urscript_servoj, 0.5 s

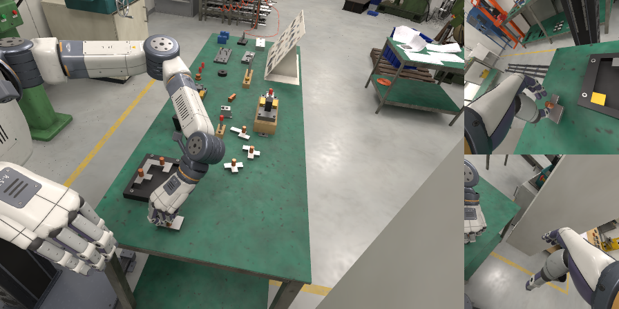R joints 107 51 -72 131 -99 99 -102, 432 -157 315, 0 0 -100, 100 0 0, 96, tips 15 -12 123, 21 106 124, 4 106 125, -13 107 122, -28 104 102. L joints 90 32 -106 88 129 -69 -88, 474 75 61, 0 0 -100, 67 74 0, 25, tips 14 -27 125, 24 -67 125, 6 -67 125, -10 -40 66, -21 -39 59. Torso joints 667. Camera 659 -319 677, -6 73 -68, 98 17 9
servoj([1.8604, 0.8871, -1.2647, 2.2905, -1.7230, 1.7356, -1.7854]) # right
rq_move(0) # right
set_thumb([0.015, -0.012, 0.123]) # right
set_index([0.021, 0.106, 0.124]) # right
set_middle([0.004, 0.106, 0.125]) # right
set_ring([-0.013, 0.107, 0.122]) # right
set_little([-0.028, 0.104, 0.102]) # right
servoj([1.5720, 0.5540, -1.8466, 1.5404, 2.2582, -1.2058, -1.5432]) # left
rq_move(188) # left
set_thumb([0.014, -0.027, 0.125]) # left
set_index([0.024, -0.067, 0.125]) # left
set_middle([0.006, -0.067, 0.125]) # left
set_ring([-0.010, -0.040, 0.066]) # left
set_little([-0.021, -0.039, 0.059]) # left
set_torso([0.667])

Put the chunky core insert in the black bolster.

servoj([1.8598, 0.8879, -1.2647, 2.2908, -1.7233, 1.7350, -1.7855]) # right
servoj([1.5398, 0.5476, -1.8484, 1.5252, 2.2377, -1.1888, -1.5585]) # left
rq_move(218) # left
set_thumb([0.015, -0.034, 0.124]) # left
set_index([0.024, -0.062, 0.125]) # left
set_middle([0.006, -0.063, 0.125]) # left
set_ring([-0.010, -0.040, 0.065]) # left
set_little([-0.021, -0.039, 0.060]) # left
